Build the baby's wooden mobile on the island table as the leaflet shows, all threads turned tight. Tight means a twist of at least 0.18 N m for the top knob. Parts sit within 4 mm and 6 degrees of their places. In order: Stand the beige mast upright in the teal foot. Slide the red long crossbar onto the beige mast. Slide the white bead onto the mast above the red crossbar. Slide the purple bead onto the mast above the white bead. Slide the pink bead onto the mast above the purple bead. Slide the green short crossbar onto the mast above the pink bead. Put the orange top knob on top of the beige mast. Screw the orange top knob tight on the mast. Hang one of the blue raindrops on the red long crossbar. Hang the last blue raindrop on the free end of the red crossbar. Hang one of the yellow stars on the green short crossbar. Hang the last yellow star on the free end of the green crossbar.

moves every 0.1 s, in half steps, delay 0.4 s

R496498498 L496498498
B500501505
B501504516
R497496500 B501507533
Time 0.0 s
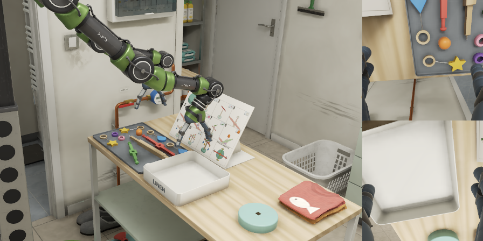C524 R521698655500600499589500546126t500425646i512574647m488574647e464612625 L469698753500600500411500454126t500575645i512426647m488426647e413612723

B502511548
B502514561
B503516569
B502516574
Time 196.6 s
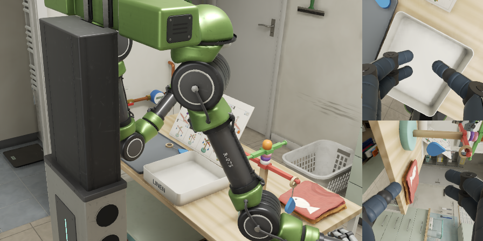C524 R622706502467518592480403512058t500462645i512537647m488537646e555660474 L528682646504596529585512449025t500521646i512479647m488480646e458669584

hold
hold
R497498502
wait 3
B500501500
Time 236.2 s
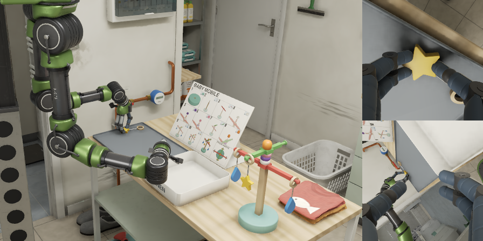C524 R486701622491556582477579443042t500470646i512529646m488529646e405670591 L436734755499600500548501588025t500520644i512479646m488479646e359670689

R519504632493460501500t500502499i500499500m500499500 L564458430473514485500
R519504645493458501500t500506498i500496499m500496499 L583468408462518481500
R518502653492456499500t500501500i500499500m500499500 L592472393458520479500
R515500656493456501500t500503500i500498500m500497500 L596470389456522476500
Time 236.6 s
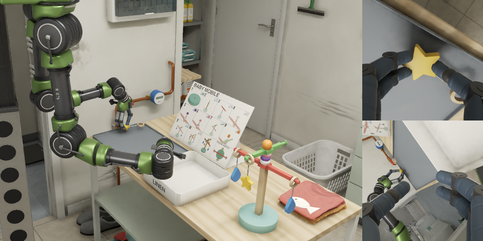C524 R487701631483558580482578440033t500475646i512525646m488525646e408670590 L437728754501600498548501588025t500520644i512479646m488479646e358670688

R512500655492456499500t500498501i500499501m500500501 L595466388456522476500
R511502654492458499500 L595466388454522477500
R508500646493462498500 L595466388454522477500
R504500632493468498500 L595466388454520477500
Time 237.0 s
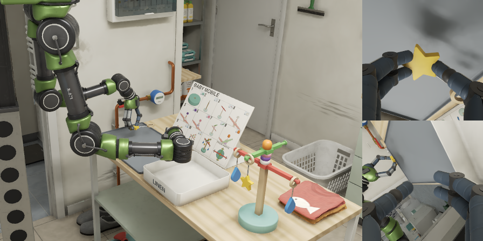C524 R490702658461562569500575433027t500479645i512523646m488522646e428668594 L454721735511596474559514579024t500520644i512479646m488479646e363670691

R495502601493476498500 L588468395457520478500
R489506567496486498500 L579470406461516480500
R489506534499492498500 L562474424469514483500
L544480443479510489500
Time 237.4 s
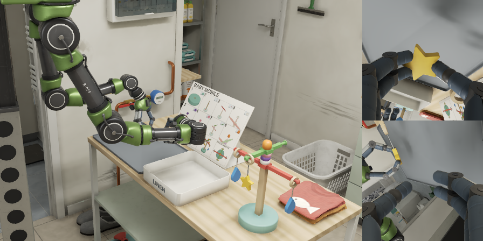C524 R492703680448564556515572432028t500477645i512522647m488522647e443662604 L468717718517586452570524568024t500520644i512479646m488479646e368670694

L523488467
L512494486495502497500
L502498496
hold
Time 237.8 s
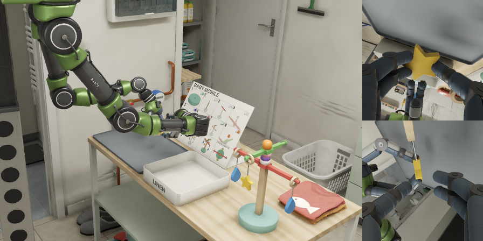C524 R490704692443566550522570432028t500477645i512522647m488522647e451655613 L481711703520572433579529555024t500520644i512479646m488479646e375669697

hold
R492510503
R485520510501500502500
R480528516
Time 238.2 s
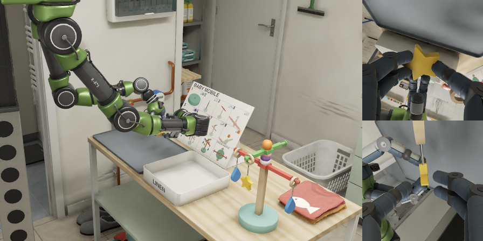C524 R490704692443566550522570432028t500477645i512522647m488522647e452655614 L484710700520569431580529552024t500520644i512479646m488479646e378669698

R475528520
R475526520
R476524518
R483514511
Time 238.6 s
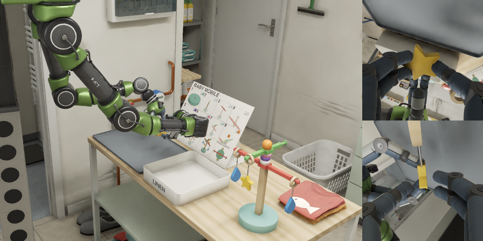C524 R489707693443565550522571432028t500477645i512522647m488522647e452655615 L484710700521569431580529552024t500520644i512479646m488479646e377669698

R491506505
hold
Rt500504500i500495500m500495500
Rm500494500
